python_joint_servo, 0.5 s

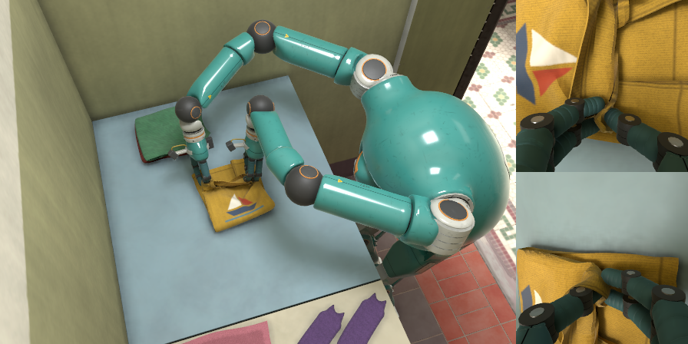R joints 109 67 -88 83 -59 65 -69, 577 -169 45, -3 42 -91, 19 -89 -41, 0, tips 0 -5 144, 12 7 146, -12 9 146. L joints 128 3 -88 67 -90 93 1, 448 -158 43, 22 26 -94, 4 -97 -26, 0, tips 0 10 144, 12 -6 145, -12 -8 146. Torso joints 397. Base. Camera 598 665 1340, -12 -53 -84, -97 23 -2
right.servo_j([1.901, 1.167, -1.531, 1.454, -1.028, 1.133, -1.202])
right.gripper.move(0.000)
right.move_thumb(0.000, -0.005, 0.144)
right.move_index(0.012, 0.007, 0.146)
right.move_middle(-0.012, 0.009, 0.146)
left.servo_j([2.226, 0.047, -1.535, 1.163, -1.570, 1.630, 0.012])
left.gripper.move(0.000)
left.move_thumb(0.000, 0.010, 0.144)
left.move_index(0.012, -0.006, 0.145)
left.move_middle(-0.012, -0.008, 0.146)
torso.move(0.397)
base.move(0.000, 0.000, 0.000)

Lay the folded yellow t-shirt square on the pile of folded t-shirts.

right.servo_j([1.917, 1.170, -1.546, 1.455, -1.061, 1.151, -1.186])
right.gripper.move(0.061)
right.move_thumb(0.000, -0.040, 0.145)
right.move_index(0.012, 0.038, 0.146)
right.move_middle(-0.012, 0.038, 0.147)
left.servo_j([2.224, 0.045, -1.522, 1.156, -1.577, 1.602, 0.017])
left.gripper.move(0.061)
left.move_thumb(0.000, 0.040, 0.145)
left.move_index(0.012, -0.038, 0.147)
left.move_middle(-0.012, -0.039, 0.147)
